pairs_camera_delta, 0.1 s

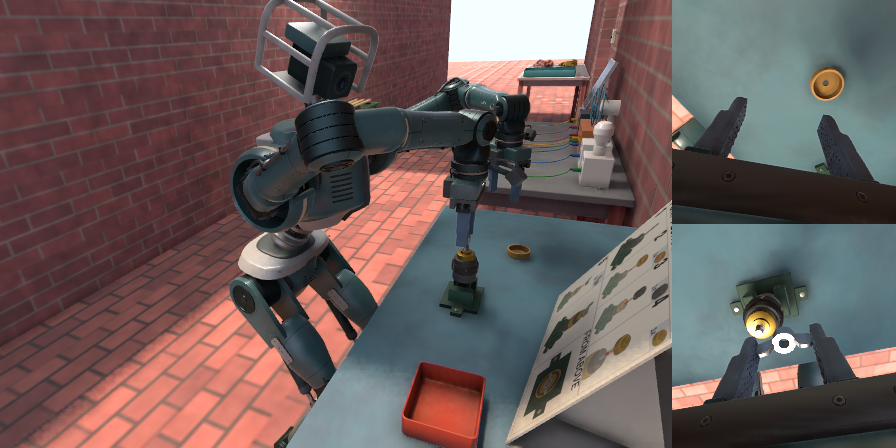R 254 20 832, 5 91 41, -44 39 -81, 49. L 430 -84 1085, 5 91 40, 34 36 -87, 70. Base. Camera 544, -5 -91 -41

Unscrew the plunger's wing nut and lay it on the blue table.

R: position x=-20 y=+20 z=-37 rotation rx=-0.1 ry=-0.1 rz=+0.2 grip=-10 | L: position x=+0 y=+0 z=+0 | base forward=+0 left=+0 turn_left=+0.0
